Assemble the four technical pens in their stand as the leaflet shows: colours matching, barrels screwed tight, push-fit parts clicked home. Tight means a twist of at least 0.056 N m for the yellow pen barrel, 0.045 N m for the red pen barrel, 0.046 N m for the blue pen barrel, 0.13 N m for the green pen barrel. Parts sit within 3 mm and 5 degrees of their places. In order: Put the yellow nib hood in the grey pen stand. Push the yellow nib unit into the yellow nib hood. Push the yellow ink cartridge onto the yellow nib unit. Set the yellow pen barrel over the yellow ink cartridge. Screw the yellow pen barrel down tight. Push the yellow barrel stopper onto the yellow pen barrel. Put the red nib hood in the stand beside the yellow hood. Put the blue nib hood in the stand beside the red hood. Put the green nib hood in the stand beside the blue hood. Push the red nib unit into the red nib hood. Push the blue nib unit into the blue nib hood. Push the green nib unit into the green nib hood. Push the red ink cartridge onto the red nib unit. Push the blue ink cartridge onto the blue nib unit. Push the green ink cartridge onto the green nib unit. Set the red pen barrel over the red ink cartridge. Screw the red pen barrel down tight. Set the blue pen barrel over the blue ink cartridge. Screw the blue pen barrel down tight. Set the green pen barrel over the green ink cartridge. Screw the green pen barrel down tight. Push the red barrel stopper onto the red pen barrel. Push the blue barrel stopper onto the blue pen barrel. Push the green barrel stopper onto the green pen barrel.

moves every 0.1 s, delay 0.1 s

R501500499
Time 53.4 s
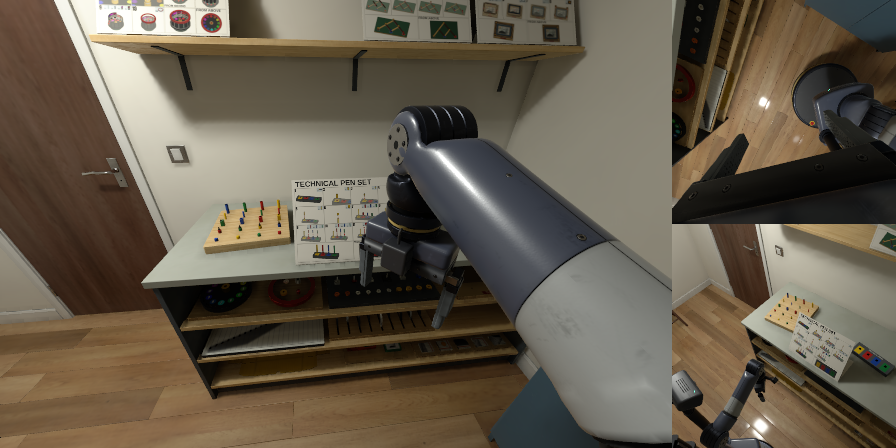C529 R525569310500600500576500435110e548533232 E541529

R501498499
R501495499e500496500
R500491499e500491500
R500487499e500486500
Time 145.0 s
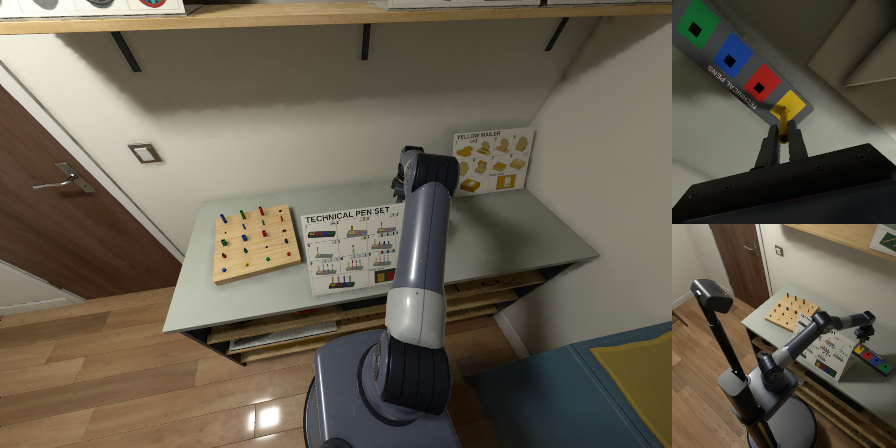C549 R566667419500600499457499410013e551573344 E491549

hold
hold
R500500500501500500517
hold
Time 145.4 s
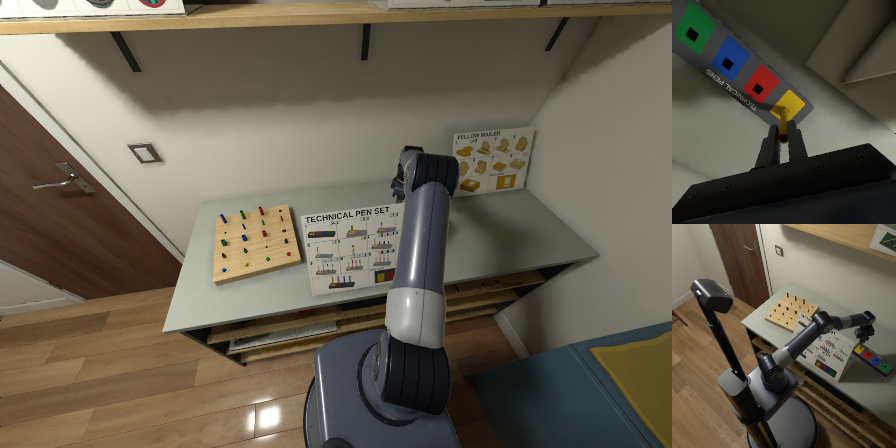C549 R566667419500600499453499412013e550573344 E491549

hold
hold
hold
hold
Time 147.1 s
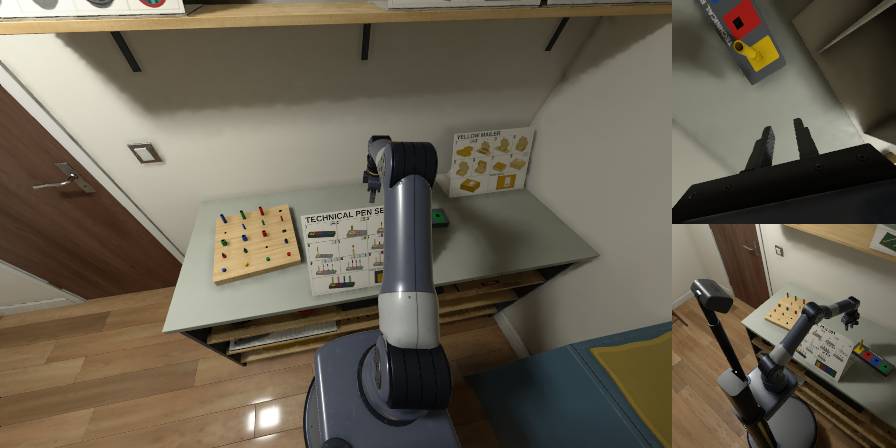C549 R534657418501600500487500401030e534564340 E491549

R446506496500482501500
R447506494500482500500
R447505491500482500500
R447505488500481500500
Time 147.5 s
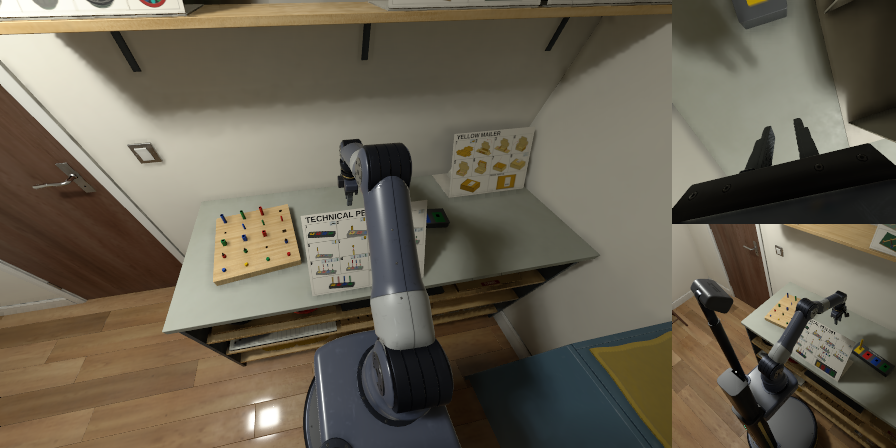C549 R510660416501600500514500401030e522565340 E491549

R448505486500481501500
R450506483500482501500
R451506481500482500500
R452505478500482500500
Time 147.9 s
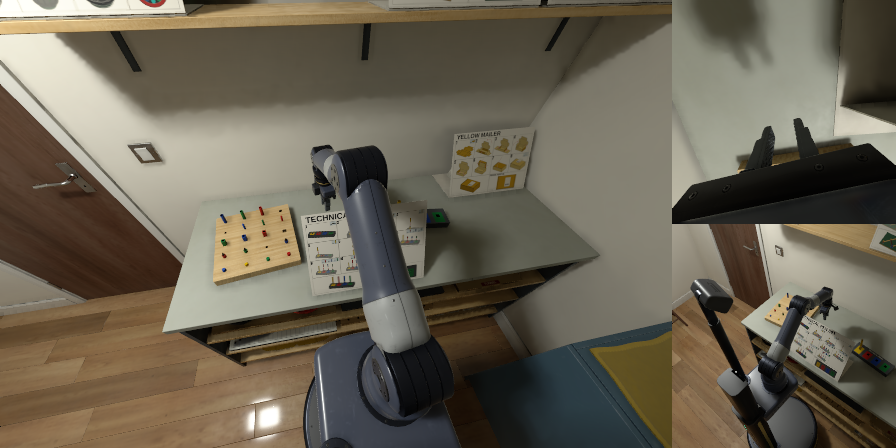C549 R487663410500600500542500409030e511566338 E491549

R452505475500482500500
R454505472500482501500
R455505470499482501500
R457505468500482500500
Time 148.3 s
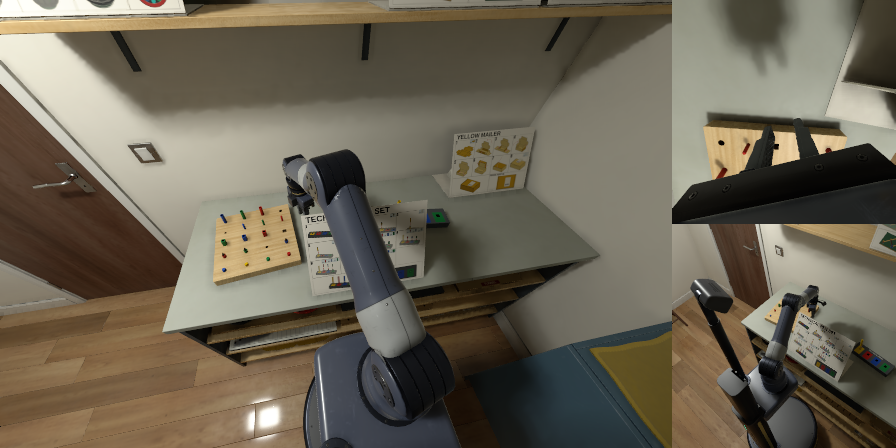C549 R468665401501600501563500422030e500566333 E491549

R459506466500483500500
R460504465500483501500
R460504463500483501500
R460505463500483500500
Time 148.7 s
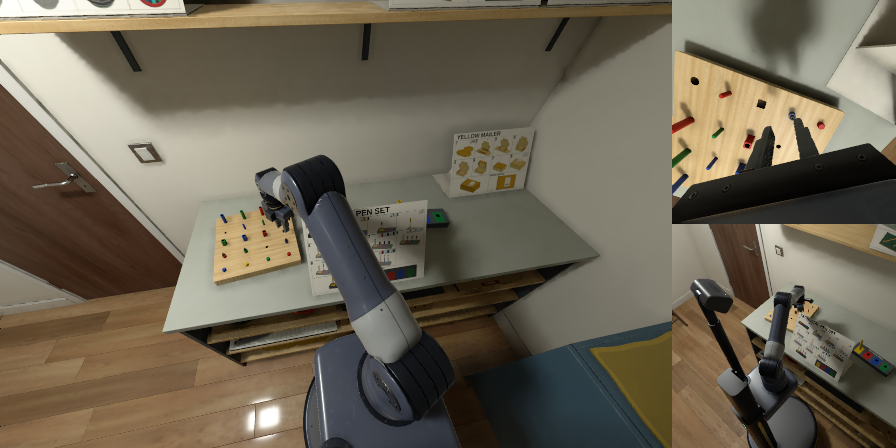C549 R447668385500600500583500445030e490565326 E491549

R461505463500483500500
R461506463500483500500
R463507465499484500500
R467511469499486500500
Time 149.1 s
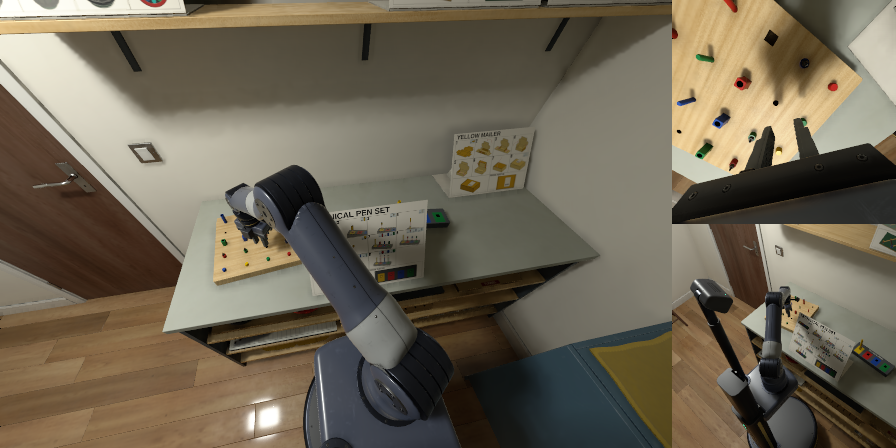C549 R429671368501600501595500468030e480566318 E491549

R473514474500488501500
R482514482500492501500
R492512491500496500500
R498507497
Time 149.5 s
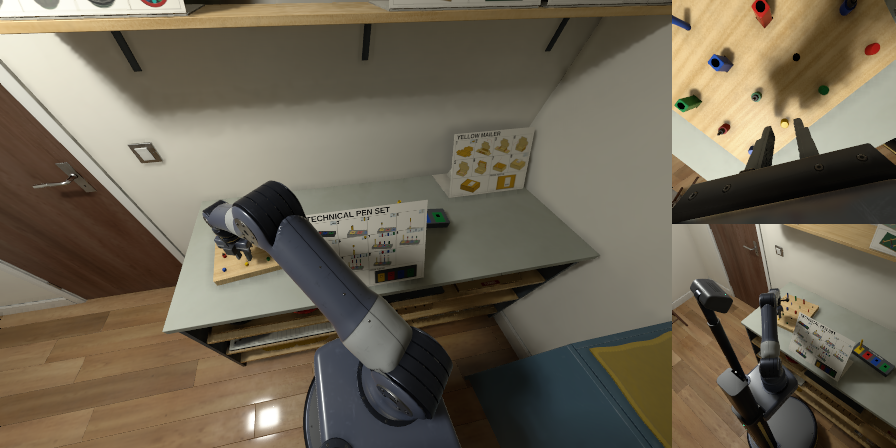C549 R417676358500600500599500485030e472570314 E491549

hold
R501499500500500501500
hold
hold
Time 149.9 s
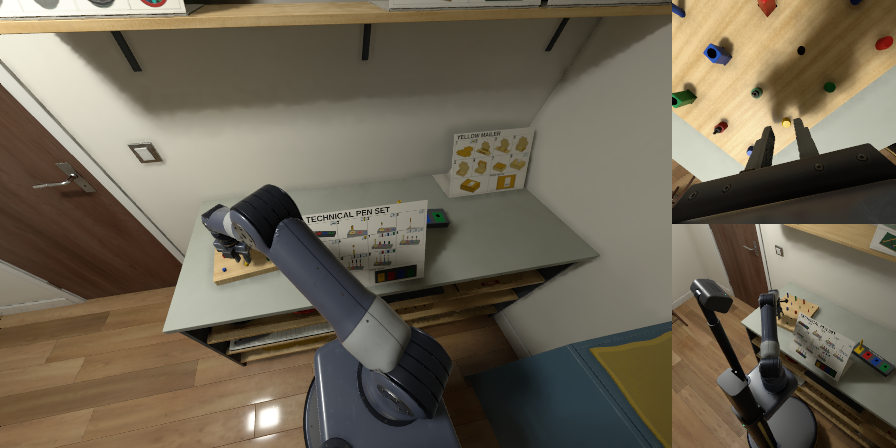C549 R416679356500600500599500487030e472572314 E491549

R501499499
hold
hold
R502499499
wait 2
R501499500
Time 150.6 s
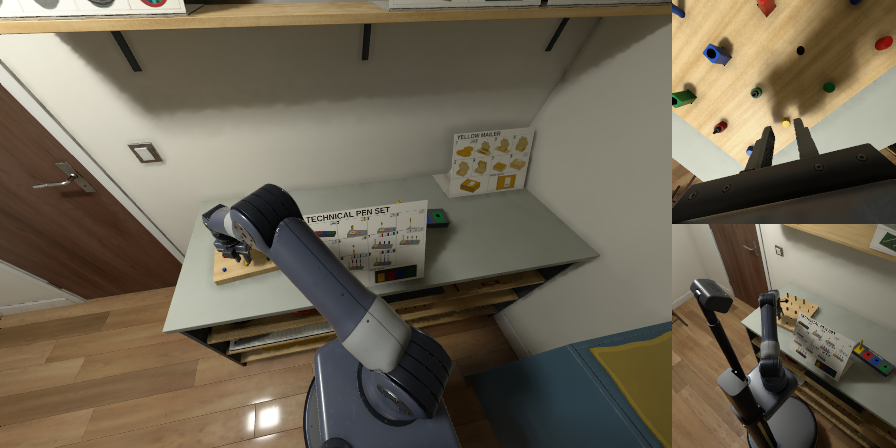C549 R416679356500600500599500487030e472571314 E491549

hold
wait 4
R502507498
R503514498
R503513498
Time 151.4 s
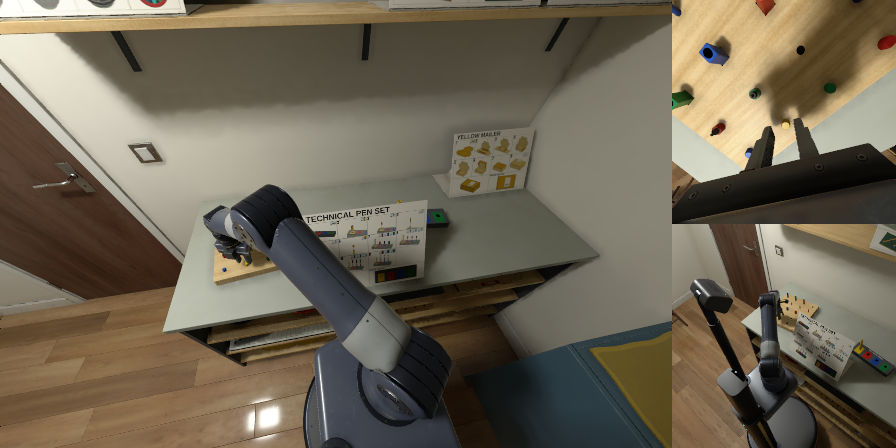C549 R416681356500600500599500487030e471572314 E491549

R502509499
hold
R501501499
R501499499500500500470
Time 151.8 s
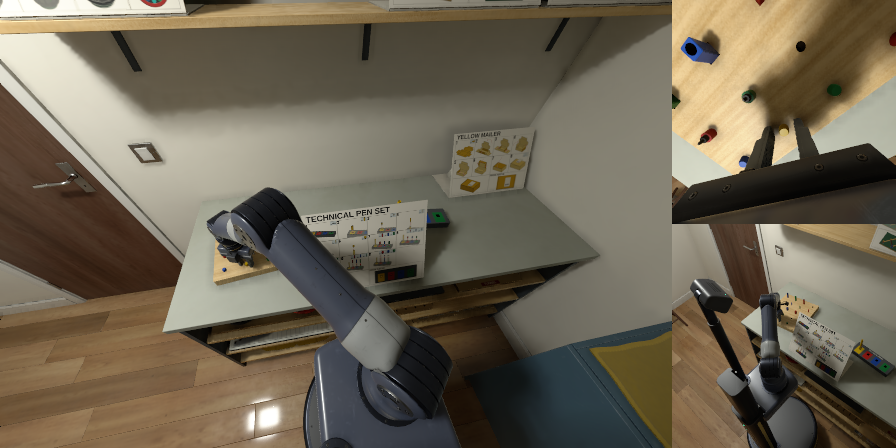C549 R417685356500600500599500487030e471574315 E491549

hold
hold
hold
hold
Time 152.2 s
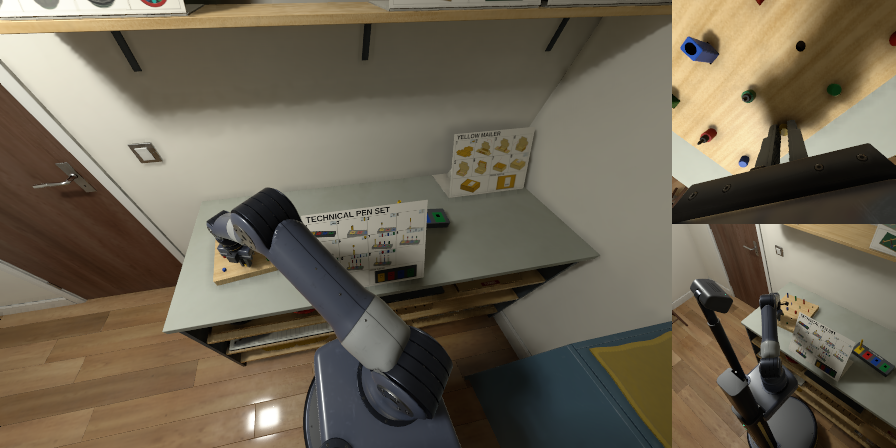C549 R417685356500600500599500487013e470574315 E491549

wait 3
R502489500
R504479502
R512476510
R521479518500499500500
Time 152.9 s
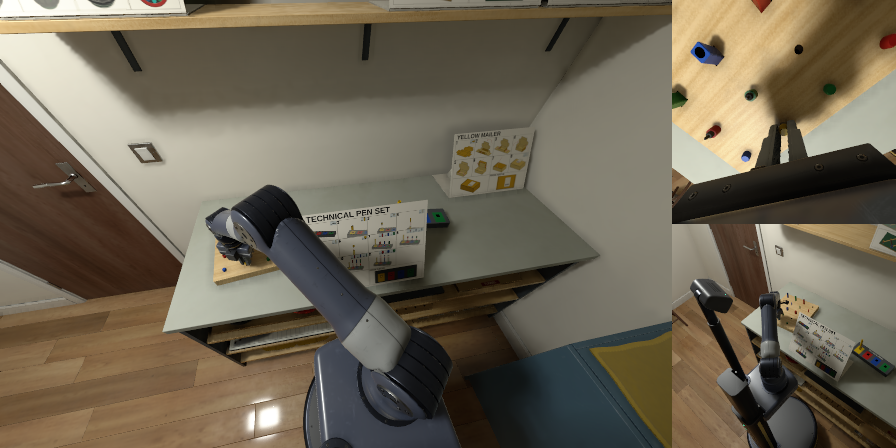C549 R417682356500600500599500487013e472572314 E491549

R530483525
R535486529500498500500
R537489533
R539491535500499500500
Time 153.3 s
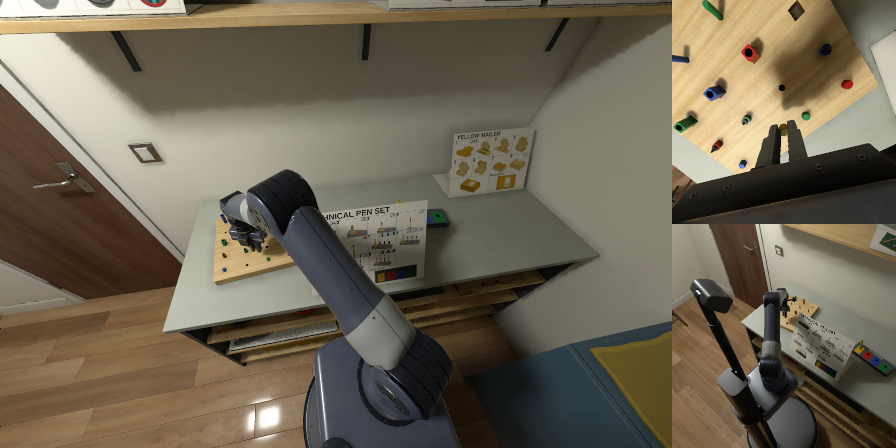C549 R429673367500600500599500489013e480566318 E491549

R540492535500498499500
R541491534
R541491534500499500500
R541491534500498500500
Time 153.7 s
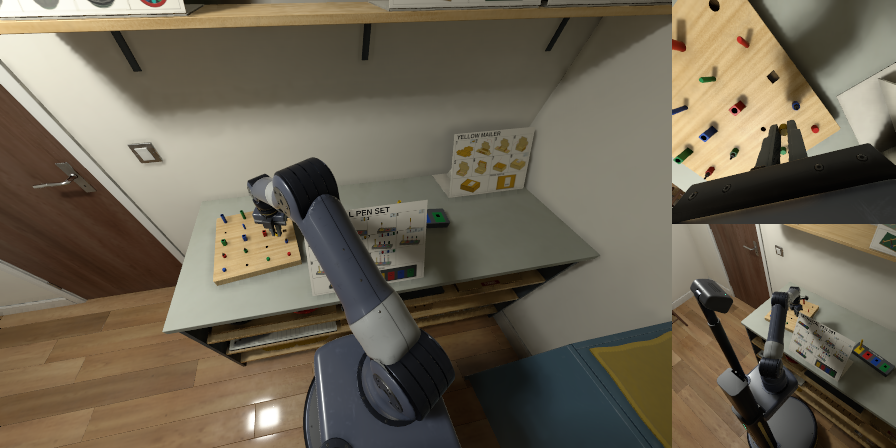C549 R446670383500600500600500491013e489565326 E491549

R542491532
R543491530501499500500
R545491528501498500500
R547491526
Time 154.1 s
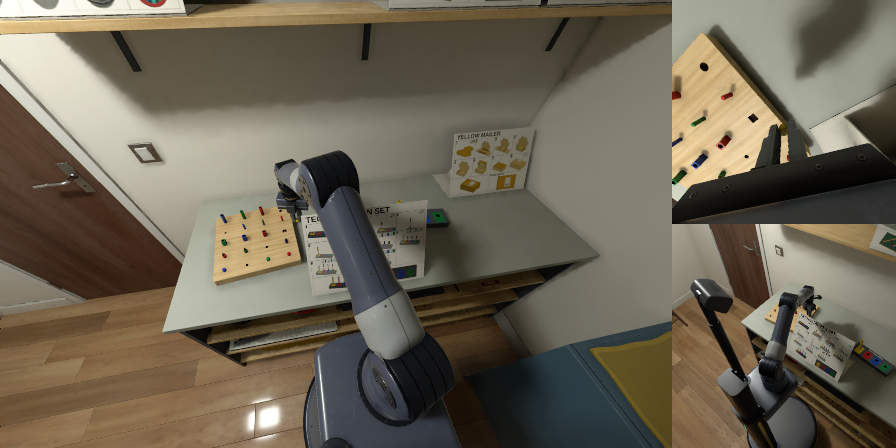C549 R461667396500600499600500493013e499565332 E491549

R548491523500498500500
R548490521
R550490518500498499500
R551491515
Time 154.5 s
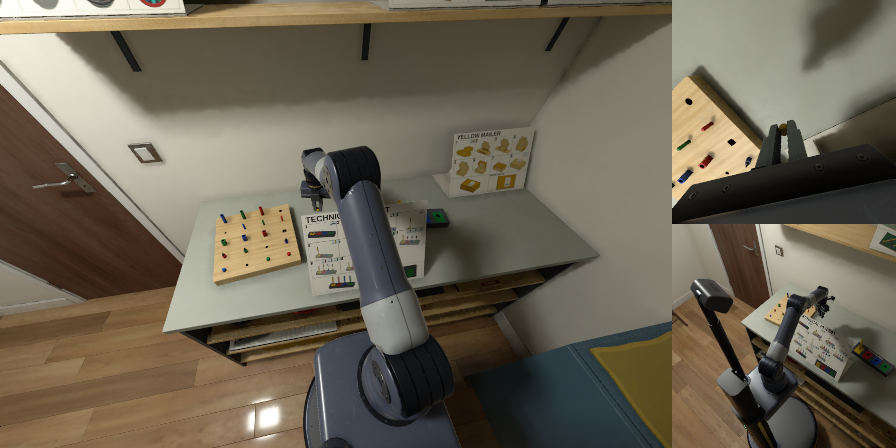C549 R482663407499600500600501497012e510565337 E491549

R551491513500499500500
R552491511500498500500
R552491508
R553491505500498499500
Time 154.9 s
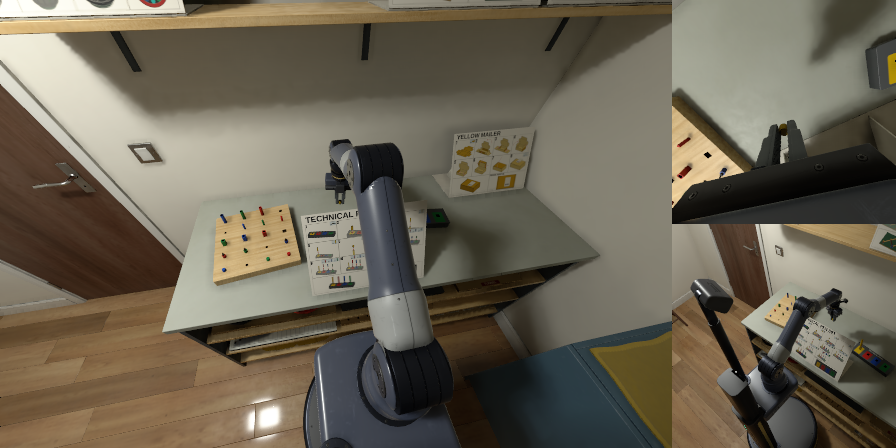C549 R504659415500600500600500499013e521565339 E491549

R553491502
R554491501500498500500
R554491501
R553491501500499500500
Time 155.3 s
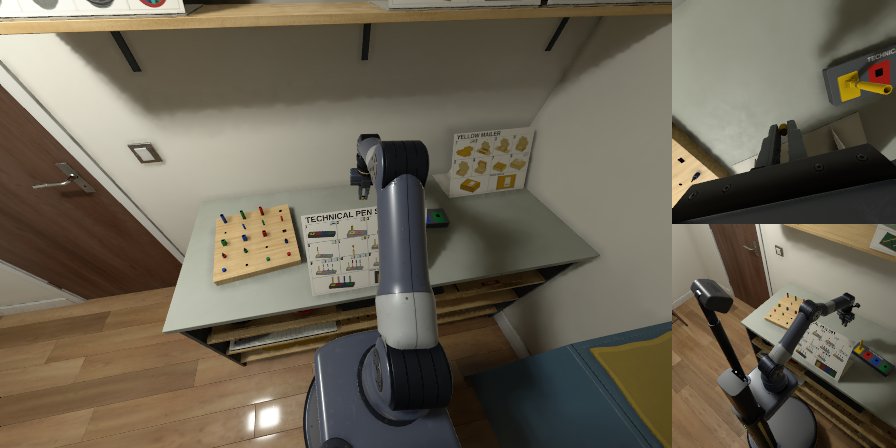C549 R530655417500600500600500502013e533563339 E491549

R552492501500498499500
R551494500
R548499500500499500500
R540504500500499500500
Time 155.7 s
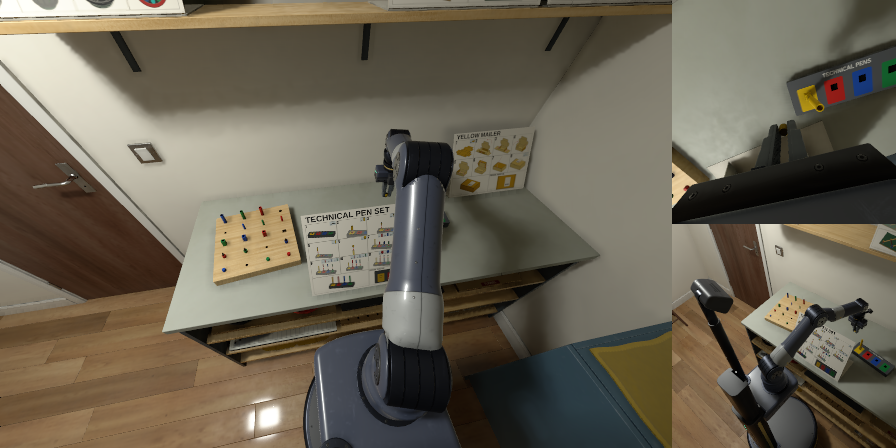C549 R553652418500600500600500504013e544564339 E491549

R526509500
R512510499
R504506499
R501501499
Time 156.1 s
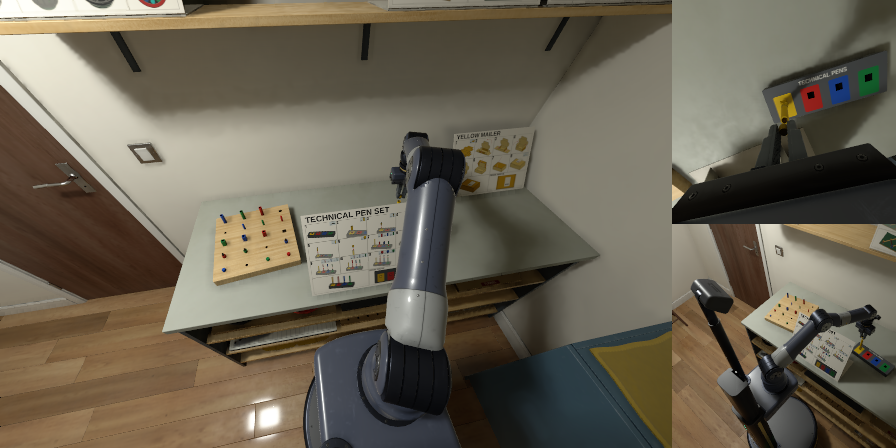C549 R565655419500600500600500505013e550567341 E491549

hold
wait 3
R499499499
hold
R499499499500499500500
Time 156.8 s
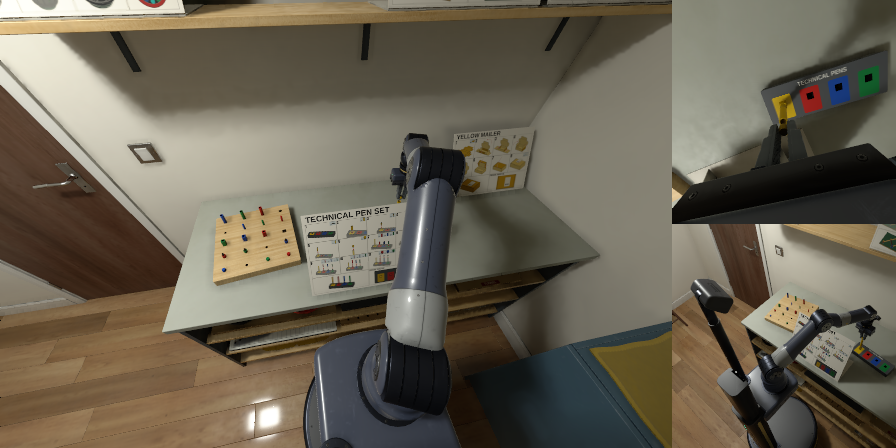C549 R566656419500600500600500505013e550568341 E491549

hold
hold
hold
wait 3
R500504499
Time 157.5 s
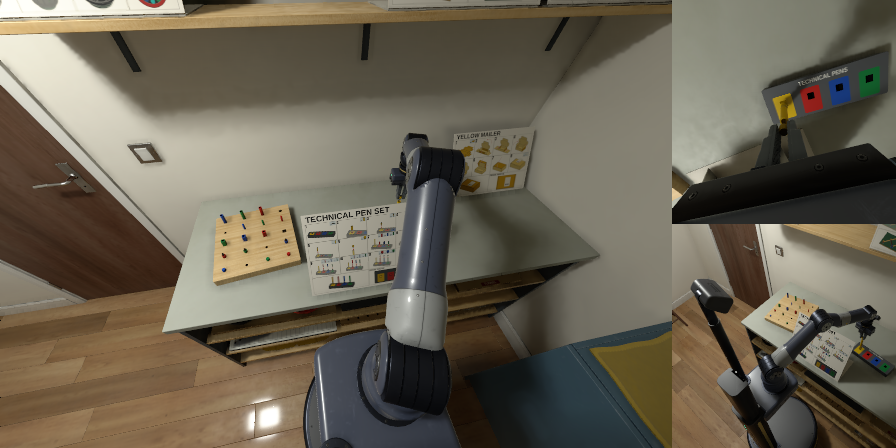C549 R565656419500600500600500506013e550568341 E491549

R500508500
R500508500
R500505499501500500500
R500505499
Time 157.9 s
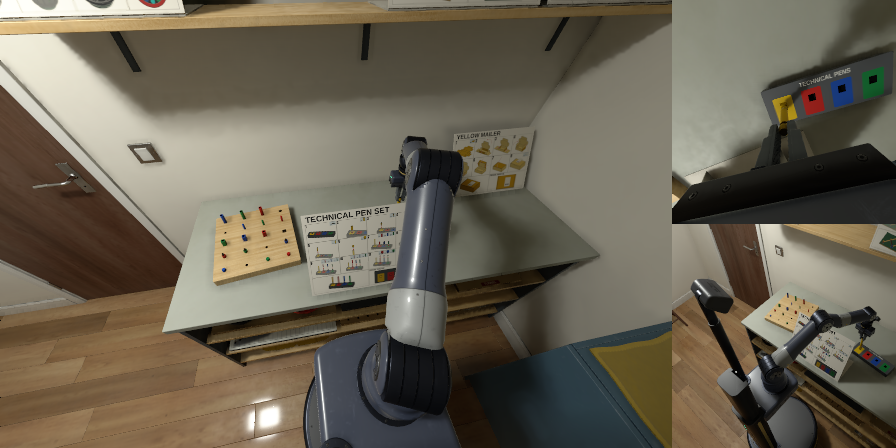C549 R565659419500600500600500506013e550569342 E491549

R501505499
R500506499
R500506499
R500509499
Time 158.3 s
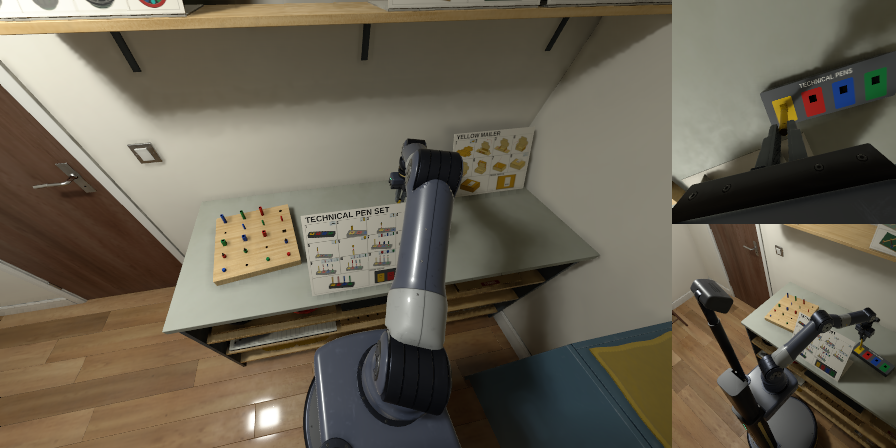C549 R565661419500600500600500506013e550569342 E491549

R500511498
hold
hold
R500505498
R500500498
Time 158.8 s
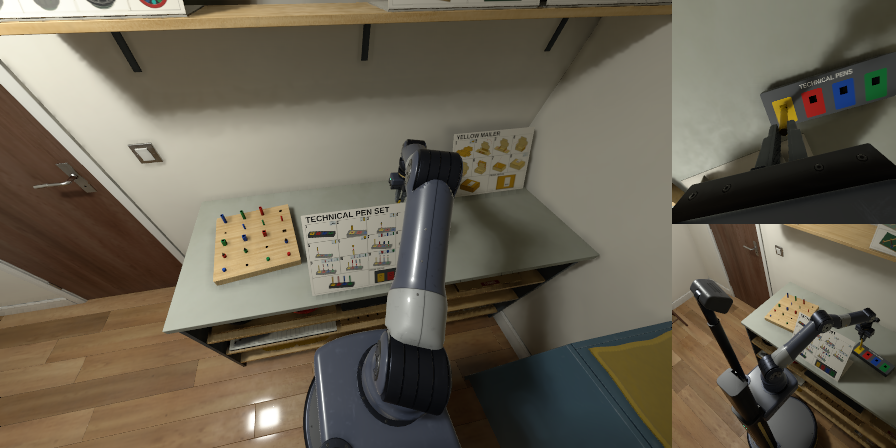C549 R565661420500600501600500506013e550570343 E491549

R500497498
R500495499
R500494499
R500496499
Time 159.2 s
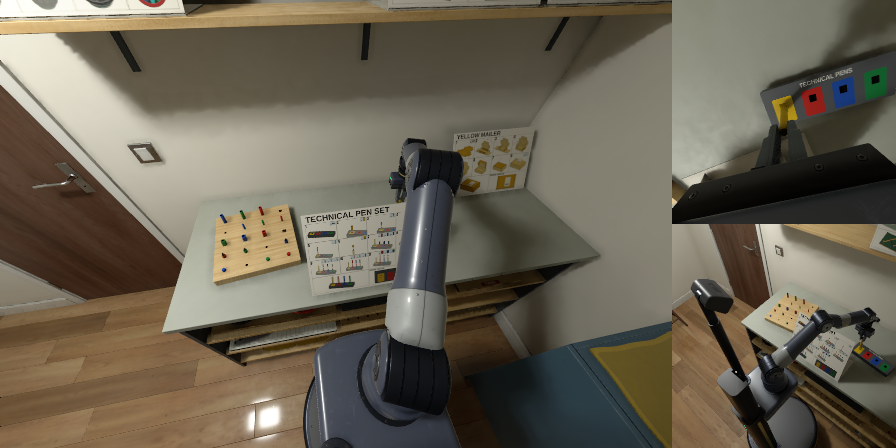C549 R565660419500600500600500506013e550569342 E491549

hold
hold
R500501499
R500503499
